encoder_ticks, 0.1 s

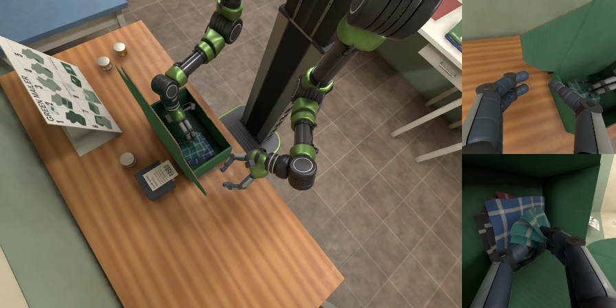R joints -14 -1 89 16 -84 -77, 443 18 72, 1 84 -55, 0 55 84, 0, tips 0 -7 147, 12 7 148, -12 8 148. L joints 37 -14 123 68 -109 37, 455 261 252, 77 -29 -57, -35 -94 1, 33, tips 0 26 145, 12 -25 147, -12 -24 147. Torso joints 715. Base. Camera 605 344 934, -28 -19 -94, -79 60 12
1888,2035,3065,2234,1094,1175,0,0,-7,147,12,7,148,-12,8,148,2467,1892,3445,2827,804,2467,33,0,26,145,12,-25,147,-12,-24,147,715,0,0,2048

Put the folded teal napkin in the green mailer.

1893,2040,3046,2235,1106,1166,0,0,1,144,12,1,146,-12,2,146,2467,1892,3445,2827,804,2467,33,0,25,145,12,-24,147,-12,-24,147,715,0,0,2048
